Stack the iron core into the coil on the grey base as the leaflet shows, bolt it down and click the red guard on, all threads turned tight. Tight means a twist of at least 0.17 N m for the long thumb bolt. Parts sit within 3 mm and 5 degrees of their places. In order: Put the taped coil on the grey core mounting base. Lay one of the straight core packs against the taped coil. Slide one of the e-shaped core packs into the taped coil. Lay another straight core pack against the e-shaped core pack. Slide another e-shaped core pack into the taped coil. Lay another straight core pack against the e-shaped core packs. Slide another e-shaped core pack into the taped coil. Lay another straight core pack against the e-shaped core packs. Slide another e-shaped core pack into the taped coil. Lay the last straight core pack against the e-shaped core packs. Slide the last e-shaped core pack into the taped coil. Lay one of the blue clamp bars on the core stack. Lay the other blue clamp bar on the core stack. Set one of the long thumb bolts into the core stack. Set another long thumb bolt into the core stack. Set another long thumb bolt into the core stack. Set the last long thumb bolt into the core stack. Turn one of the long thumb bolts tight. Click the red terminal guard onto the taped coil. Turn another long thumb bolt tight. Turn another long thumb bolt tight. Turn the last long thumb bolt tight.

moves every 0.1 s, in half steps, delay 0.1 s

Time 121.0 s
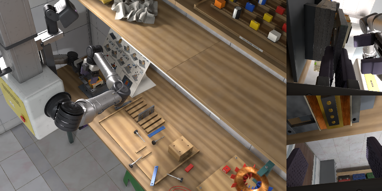C548 R428852596474594478564500423094e477816534 L423869620564503423502400497008e329840613

L505498493
hold
hold
hold
L508500490
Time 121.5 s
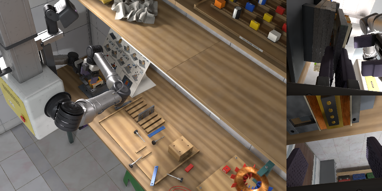C548 R428852596474594478564500423094e477816534 L424869619564503423502400497008e329840613

L519500480
L523500475
L520500478
L515500484
L512502487500500500510
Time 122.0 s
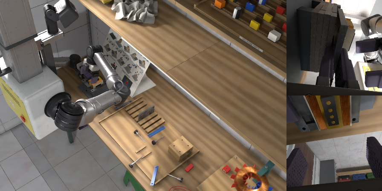C548 R428852596474594478564500423094e477816534 L428869613564503423502400497008e331842612

L507500492500500500509
hold
hold
hold
hold
